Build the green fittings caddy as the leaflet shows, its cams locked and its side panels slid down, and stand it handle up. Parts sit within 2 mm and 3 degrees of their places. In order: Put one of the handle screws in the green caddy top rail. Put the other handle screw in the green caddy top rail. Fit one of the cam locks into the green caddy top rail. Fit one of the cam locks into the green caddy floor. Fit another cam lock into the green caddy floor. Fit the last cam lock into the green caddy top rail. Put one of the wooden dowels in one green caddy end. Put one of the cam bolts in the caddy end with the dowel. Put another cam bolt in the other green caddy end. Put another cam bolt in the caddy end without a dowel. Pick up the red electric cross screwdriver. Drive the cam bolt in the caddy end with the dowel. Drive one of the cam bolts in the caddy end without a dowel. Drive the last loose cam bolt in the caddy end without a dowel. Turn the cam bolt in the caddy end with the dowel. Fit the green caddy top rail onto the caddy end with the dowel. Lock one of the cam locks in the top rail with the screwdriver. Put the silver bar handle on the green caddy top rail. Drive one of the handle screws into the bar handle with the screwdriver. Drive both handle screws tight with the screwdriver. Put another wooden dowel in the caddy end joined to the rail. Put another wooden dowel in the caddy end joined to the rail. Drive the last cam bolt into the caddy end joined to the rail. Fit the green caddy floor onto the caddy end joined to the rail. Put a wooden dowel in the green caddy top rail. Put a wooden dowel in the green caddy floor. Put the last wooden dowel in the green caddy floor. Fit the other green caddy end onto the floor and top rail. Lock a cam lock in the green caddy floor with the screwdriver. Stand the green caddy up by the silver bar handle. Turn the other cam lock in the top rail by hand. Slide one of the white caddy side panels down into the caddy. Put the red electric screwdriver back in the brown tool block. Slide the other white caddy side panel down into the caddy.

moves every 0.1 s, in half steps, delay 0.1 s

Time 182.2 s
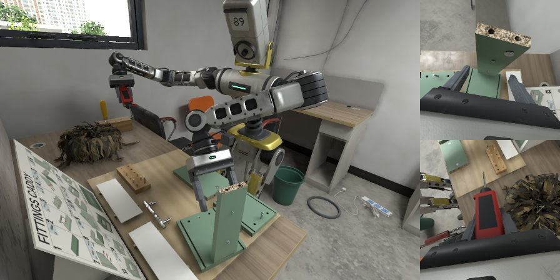C525 R405573501529583452414501449042e445553566 L514589350531576443413499452086e565525381

L500398503517500509500
L501402499520500509500
L504418493524500513500
L507440487530500516500
L510470482531500517500
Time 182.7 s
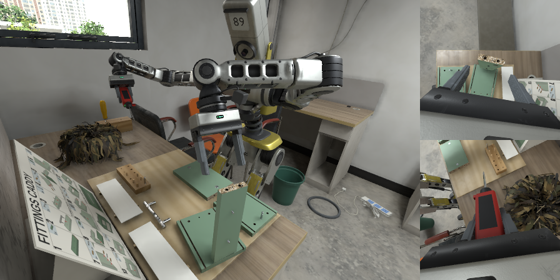C525 R405573501529583452414501449042e445553566 L514564349522588458412499452086e573515383

R500498500 L510494482531500517500
L512508480532500516500
L513510479532500516500
L512512477531500517500
L512518480528500517500
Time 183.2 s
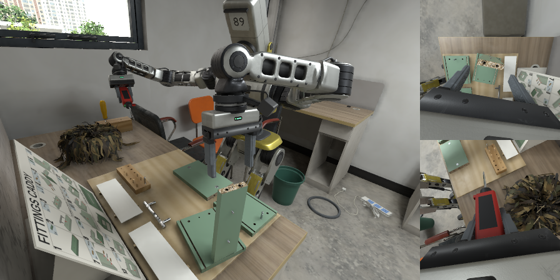C525 R405573501529583452414501449042e445553566 L517563344507599487412500452086e578518380

L509538486520500512500
L504558493511500506500e506522492
L500566497
L500564500
L501560501
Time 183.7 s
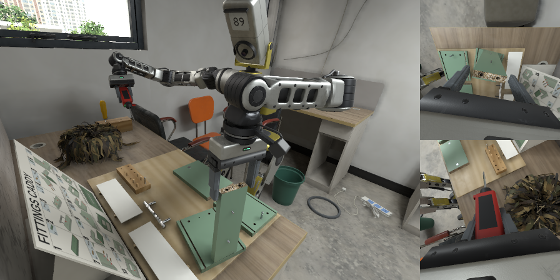C525 R405573501529583452414501449042e445553566 L518575342500600500413500452086e580524378

L501552499
L501544499
L500538500
L500522500
hold
